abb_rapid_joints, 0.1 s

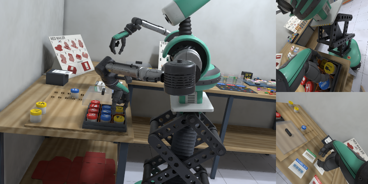R joints 83 101 -57 125 101 -65 2, 416 -341 1045, 1 0 -100, 91 41 1, 16, tips 15 31 124, 24 62 125, 6 62 125, -10 40 66, -22 39 59. L joints 67 87 -67 129 120 -77 -85, 296 234 891, 1 -1 -100, 49 87 0, 37, tips 15 -11 125, 15 -82 126, 6 -44 74, -10 -40 65, -22 -39 59. Torso joints 220. Camera 169 1317 1298, 5 -96 -28, -99 -9 13
T_ROB_R: MoveAbsJ [83.3,101.3,-57.2,125.2,101.3,-64.9,1.8], vmax, fine, tool0;
T_ROB_R: g_MoveTo 16.1;
T_ROB_R: Set_thumb [14.6,31.2,124.2];
T_ROB_R: Set_index [23.7,62.3,125.4];
T_ROB_R: Set_middle [6.4,62.3,125.2];
T_ROB_R: Set_ring [-10.0,40.1,66.1];
T_ROB_R: Set_little [-21.6,38.8,59.5];
T_ROB_L: MoveAbsJ [67.2,87.4,-67.5,128.6,120.3,-77.5,-84.9], vmax, fine, tool0;
T_ROB_L: g_MoveTo 36.9;
T_ROB_L: Set_thumb [15.1,-11.1,124.8];
T_ROB_L: Set_index [15.3,-82.2,125.9];
T_ROB_L: Set_middle [6.3,-43.8,73.8];
T_ROB_L: Set_ring [-10.0,-39.9,64.7];
T_ROB_L: Set_little [-21.8,-39.2,59.3];
Set_torso [220.4];

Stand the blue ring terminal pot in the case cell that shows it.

T_ROB_R: MoveAbsJ [83.2,101.2,-57.2,125.1,101.3,-64.9,1.8], vmax, fine, tool0;
T_ROB_R: g_MoveTo 16.2;
T_ROB_R: Set_thumb [14.7,31.8,124.3];
T_ROB_R: Set_index [23.7,61.7,125.4];
T_ROB_R: Set_middle [6.4,61.5,125.2];
T_ROB_R: Set_ring [-10.1,40.2,66.3];
T_ROB_R: Set_little [-21.4,38.8,59.5];
T_ROB_L: MoveAbsJ [68.8,79.2,-65.9,125.1,118.2,-77.8,-77.0], vmax, fine, tool0;
T_ROB_L: g_MoveTo 37.0;
T_ROB_L: Set_thumb [15.0,-11.2,124.8];
T_ROB_L: Set_index [15.3,-82.1,125.9];
T_ROB_L: Set_middle [6.3,-43.7,73.6];
T_ROB_L: Set_ring [-10.0,-39.9,66.1];
T_ROB_L: Set_little [-21.5,-39.7,59.3];
